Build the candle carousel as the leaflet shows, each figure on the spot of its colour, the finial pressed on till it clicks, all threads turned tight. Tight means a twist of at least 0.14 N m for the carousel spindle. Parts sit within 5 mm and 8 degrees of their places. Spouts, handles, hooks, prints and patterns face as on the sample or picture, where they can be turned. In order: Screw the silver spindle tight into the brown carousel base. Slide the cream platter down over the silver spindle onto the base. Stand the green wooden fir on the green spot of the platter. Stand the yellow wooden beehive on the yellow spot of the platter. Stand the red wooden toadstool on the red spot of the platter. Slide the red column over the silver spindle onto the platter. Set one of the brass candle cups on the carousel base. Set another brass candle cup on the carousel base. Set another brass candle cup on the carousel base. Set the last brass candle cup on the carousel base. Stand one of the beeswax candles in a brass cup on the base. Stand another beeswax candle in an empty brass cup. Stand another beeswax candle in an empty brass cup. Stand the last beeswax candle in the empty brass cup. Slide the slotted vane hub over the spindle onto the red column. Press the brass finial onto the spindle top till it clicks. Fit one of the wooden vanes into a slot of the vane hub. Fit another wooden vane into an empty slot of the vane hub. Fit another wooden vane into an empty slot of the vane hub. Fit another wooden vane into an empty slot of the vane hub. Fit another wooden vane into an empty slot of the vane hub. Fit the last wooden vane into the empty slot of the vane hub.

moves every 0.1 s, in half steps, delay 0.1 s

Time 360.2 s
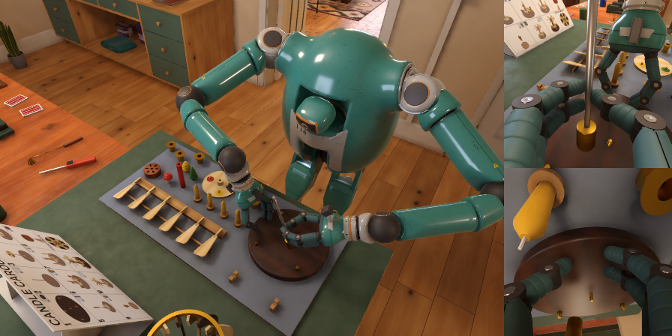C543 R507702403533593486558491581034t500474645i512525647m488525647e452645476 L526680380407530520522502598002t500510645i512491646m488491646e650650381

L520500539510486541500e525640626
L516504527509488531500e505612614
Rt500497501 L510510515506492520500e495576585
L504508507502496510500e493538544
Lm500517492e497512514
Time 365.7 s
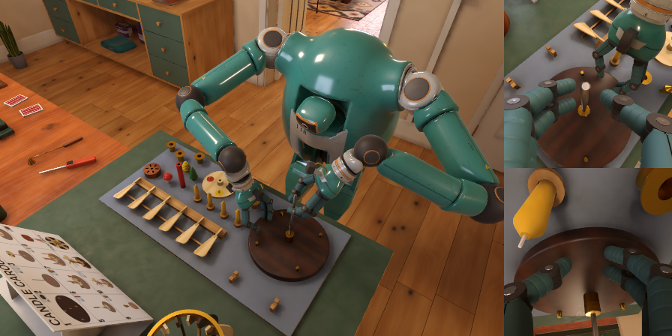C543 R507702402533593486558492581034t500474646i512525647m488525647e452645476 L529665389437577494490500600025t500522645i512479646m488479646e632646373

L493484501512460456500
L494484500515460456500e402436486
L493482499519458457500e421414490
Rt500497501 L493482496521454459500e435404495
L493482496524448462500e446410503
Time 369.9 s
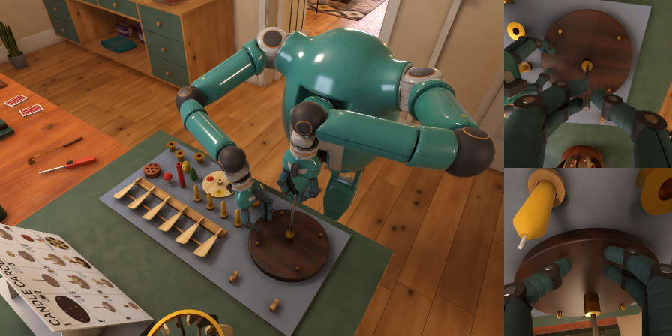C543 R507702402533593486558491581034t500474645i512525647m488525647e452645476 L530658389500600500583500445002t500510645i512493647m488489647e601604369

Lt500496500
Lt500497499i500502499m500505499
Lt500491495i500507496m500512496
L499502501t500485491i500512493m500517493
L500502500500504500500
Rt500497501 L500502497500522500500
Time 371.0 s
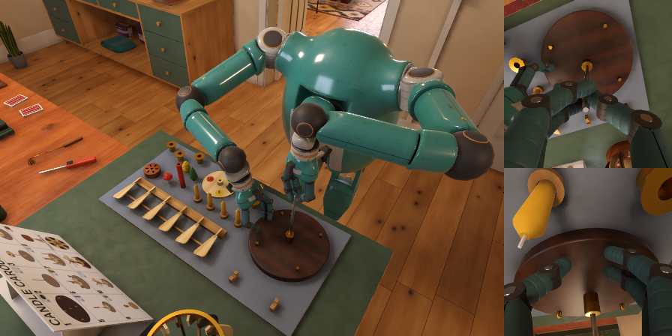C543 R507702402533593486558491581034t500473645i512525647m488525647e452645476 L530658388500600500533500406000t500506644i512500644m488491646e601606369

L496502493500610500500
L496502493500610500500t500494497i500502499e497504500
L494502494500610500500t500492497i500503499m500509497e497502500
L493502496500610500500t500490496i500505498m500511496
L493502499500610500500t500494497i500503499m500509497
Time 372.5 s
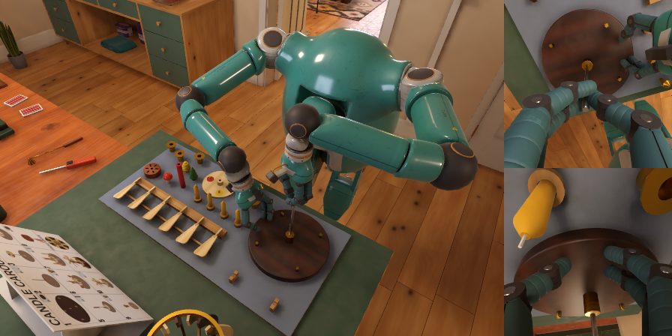C543 R507702402533593486558492581035t500473646i512525647m488525647e452645476 L527658387500600500465500594000t500506644i512501644m488491647e597613369

L500502508500610500500
L501500507500610500500t500486493i500508496m500516492
L503500506501610499500t500485492i500509495m500518492e501498499
L504500504501610499500t500484491i500510495m500518491
L504500504500610500500
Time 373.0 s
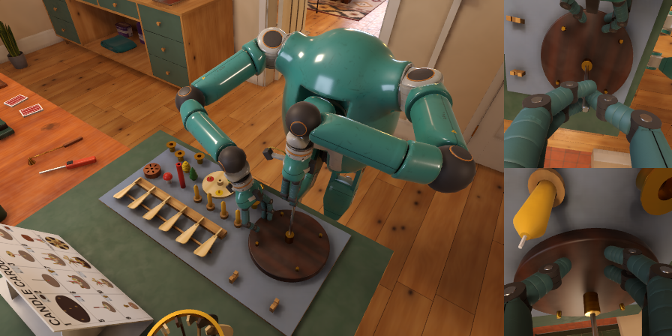C543 R507702402533593486558491581035t500473646i512525647m488525647e452645476 L527658389500600500555500584000t500506644i512501644m488491647e597614369

L506500503501610501500
L507500501503606500500t500488494i500507496m500514494
L506500500501588499500t500496498i500502499m500505498
L503500500500562500500t500501500i500499500m500499500
L501502501500534500500t500502500i500498500m500498500
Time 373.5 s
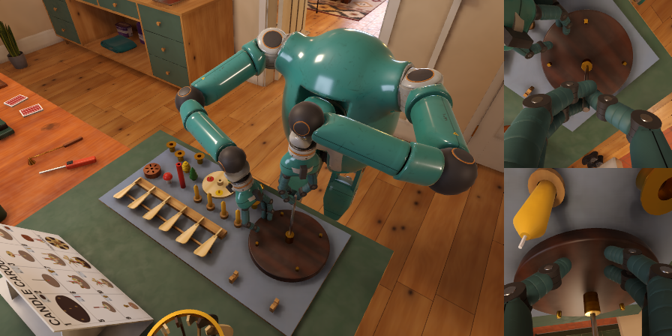C543 R507702402533593486558491581035t500473646i512525647m488525647e452645476 L529658389500600500600500497000t500507644i512500644m488490647e598615368

Lt500503500i500497500m500497500
Lt500504500i500496500m500496500
Lt500508500i500487501m500492499
Lt500508501i500487502m500495500
Li500489502m500498500
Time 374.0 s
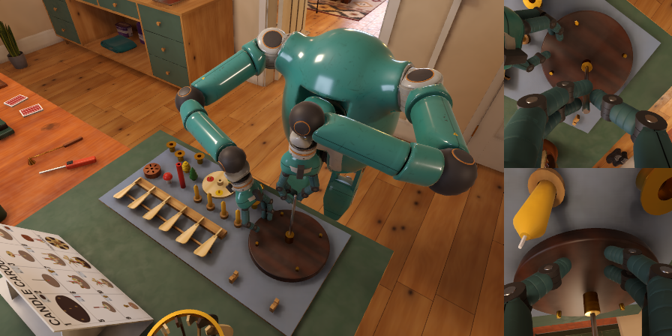C543 R507702402533593486558491581035t500473646i512525647m488525647e452645476 L529658389500600500599500487008t500513644i512492645m488483646e598616368

L499500499500496500500
L499500499500478500500i500497501
L497498500500454500500t500501500
L494498500500424500500e500476503
L493500499500402500500i500499500e500464503
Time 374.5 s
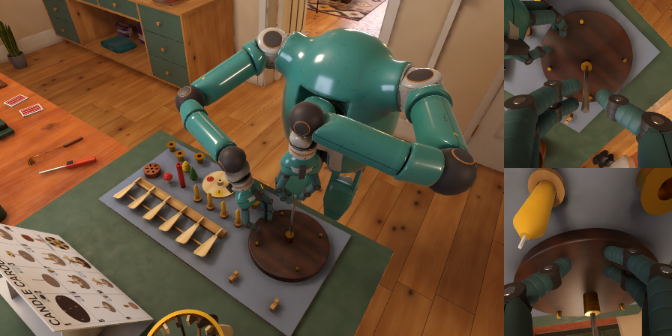C543 R507702402533593486558491581035t500473646i512525647m488525647e452645476 L529658389500600500600500505017t500517645i512484647m488483647e598615368

Rt500498500 L494500497500392500500
L494502497500390500500
L493500496500392500500
L494500494500392500500
L497500494500390500500
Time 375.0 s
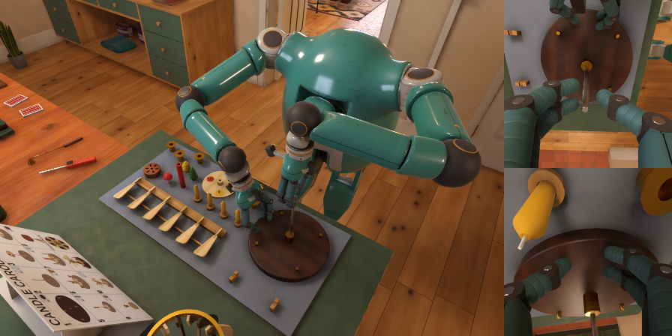C543 R507702402533593486558491581035t500473645i512525647m488525647e452645476 L527658389500600500542500591018t500518645i512483647m488483647e597610369

L497500494499390499500
L499502493499392499500e501486501
Rt500499501 L499500493500392500500
L501500493499392501500
L503502494500390500500
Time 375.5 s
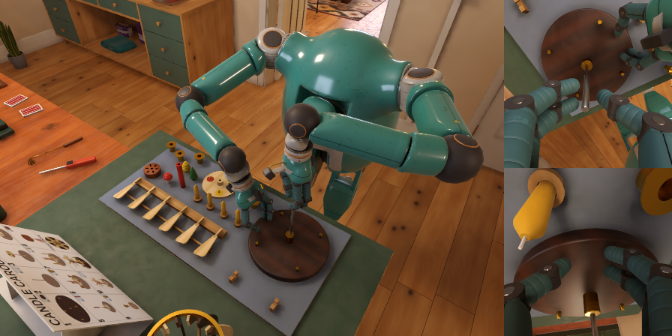C543 R507702402533593486558491581035t500473645i512525647m488525647e452645476 L527658387500600500452500588018t500518645i512483647m488483647e598607369

L503500494500390500500
L503500494500390500500
L506500497500392500500
L507500499499392499500
L507500499499390499500e507484501
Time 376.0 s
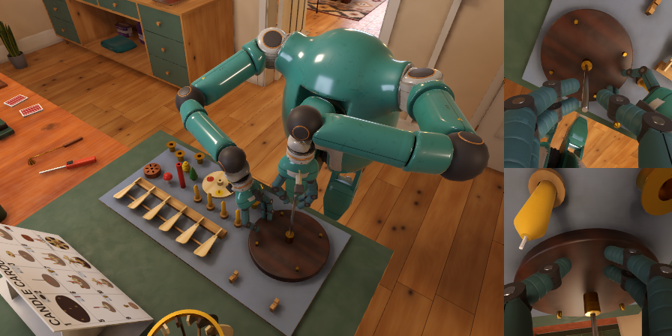C543 R507702402533593486558491581034t500474645i512525647m488525647e452645476 L528658386500600500400500504018t500518645i512483647m488483647e599606369

L506500500500390500500
L506500500500390500500
L506500503500390500500
L504502504500392500500
L503502506500390500500t500496500i500504500m500504500
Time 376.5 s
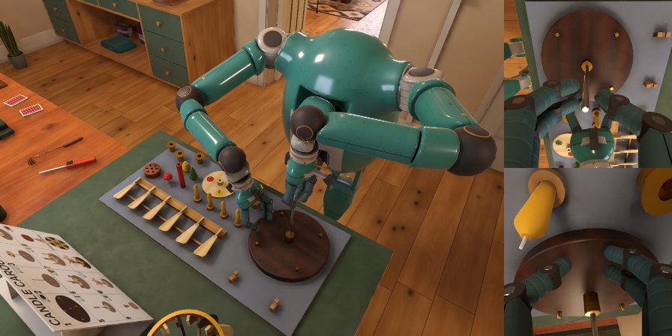C543 R507702402533593486558492581034t500474645i512525647m488525647e452645476 L529658386500600500445500416018t500518645i512483647m488483647e601603369

L503500506500390500500i500505500m500505500e501482504
L500498506499390499500t500496500i500505500m500505500
L500500506499390499500t500496500i500505500m500505500
L499502507500394500500t500496500i500505500m500505500
L499500504500414500500t500496500i500505500m500502500
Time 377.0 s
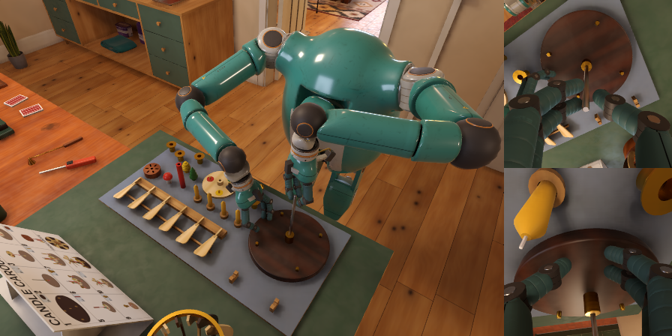C543 R507702402533593486558492581034t500473645i512525647m488525647e452645476 L530658388500600500553500415007t500513645i512489647m488488647e601598370

L499500501500442500500t500496501i500505500m500500499
L499500499500490500500t500496500i500505500m500500499
L500500497500538500500i500501500m500502499
L501500496500576500500t500495497i500504498m500507498
L501500493500598500500t500490494i500508496m500512496
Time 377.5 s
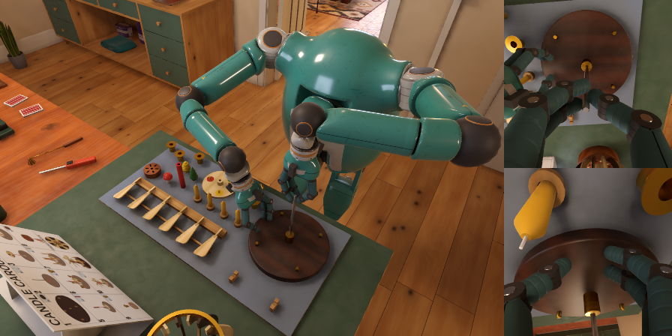C543 R507702402533593486558492581034t500473645i512525647m488525647e452645476 L530658388500600500569500428000t500508646i512495647m488488647e601598370

L500500492500606500500t500489494i500508496
L499500493500608500500t500489494i500508496m500512495e501508499
Rt500499501 L496500493500610500500t500488493i500508495m500514494
L494500494501610499500t500491495i500505497m500511495
L494500494501610499500t500490495i500505497m500512495
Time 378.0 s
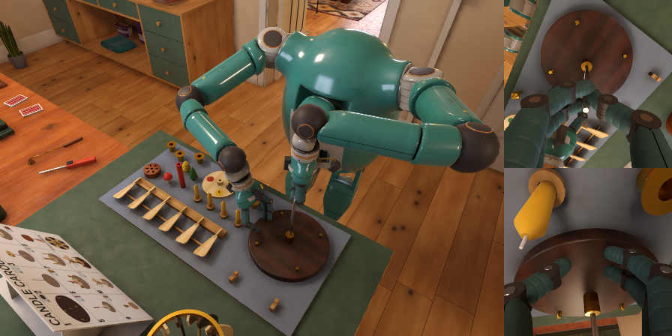C543 R507702402533593486558492581034t500474646i512525647m488525647e453644476 L530658386500600500468500405000t500506644i512499644m488490646e601602369

L493500496501610501500t500489495i500506498m500513495
L493500499501612501500t500488494i500507497
L493500499500610500500t500487494i500508497m500514494e493504499
L492500500500610500500t500486492i500509495m500515493
L492500503500610500500t500485492m500516493
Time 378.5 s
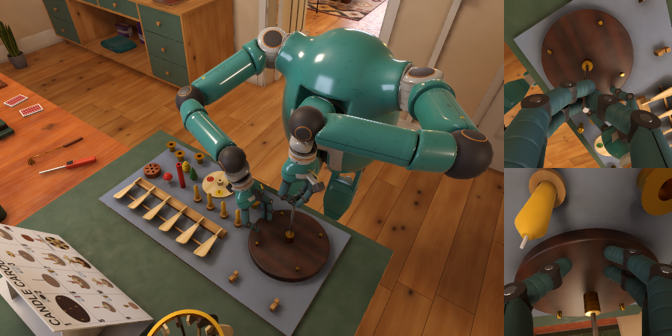C543 R507702402533593486558492581034t500474646i512525647m488525647e452645476 L528658386500600500402500479000t500506644i512499645m488490646e599605369

L493500504500610500500i500509495
L494500506500610500500t500484491i500510495m500518492
Rt500498501 L494500506501610501500
Rt500498500 L497500506501610501500
L499500507500610500500e497502500
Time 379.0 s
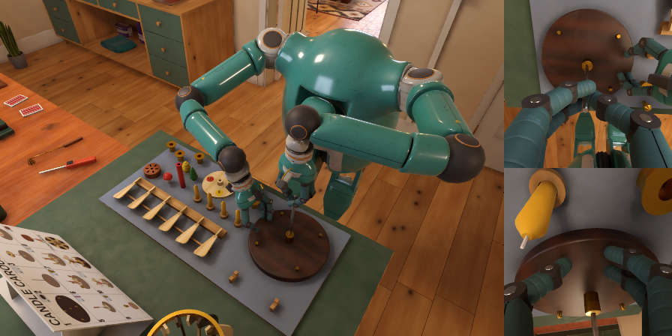C543 R506702402533593486558492581034t500474646i512525647m488525647e452645476 L527658387500600500433500574000t500505644i512500644m488490646e598608369

Rt500497500e500496500 L499500507500610500500
L500500508500610500500
L501500507500612500500
L503500506500612500500
Rt500498501 L504500504503610500500
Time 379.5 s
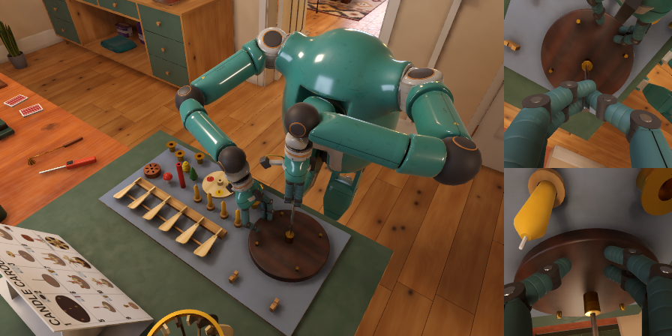C543 R507702402533593486558491581035t500473645i512525647m488525647e452644476 L527658388500600499530501595000t500505644i512500644m488490646e597610369

L506500503501610499500
L506500503500608500500
L507500501500610500500
L507500499501606499500t500488494i500507496m500514494
L504500499501588499500t500496498i500503499m500505498
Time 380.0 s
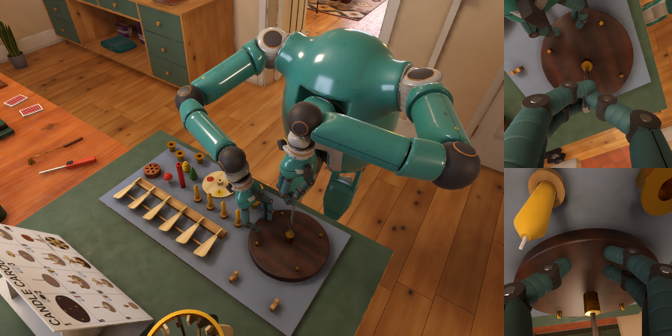C543 R507702402533593486558491581035t500473645i512525647m488525647e452644476 L528658389500600500598500522000t500505644i512500644m488490646e598612368

L503500500500562500500t500501500i500499500m500499500
L503500500500534500500t500502500i500498500m500498500e504494499
Lt500503500i500497500m500497500
Lt500504500i500496500m500496500
Lt500508500i500488501m500492499
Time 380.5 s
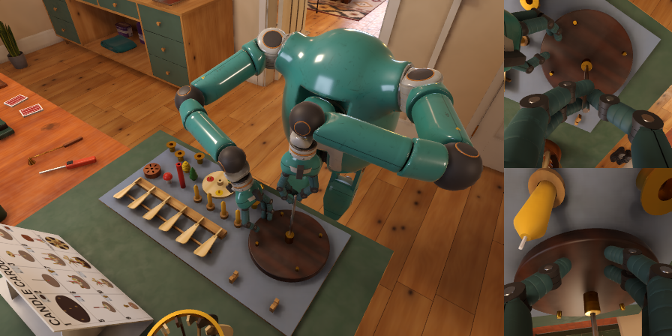C543 R507702402533593486558491581035t500473645i512525647m488525647e452644476 L529658389500600500599500483000t500509644i512497644m488487647e599612368

Lt500508501i500488502m500494500
Li500490502m500498500
L499500499500496500500i500494501
L497500500500478500500t500502500
L496500501500452500500t500501500m500501500
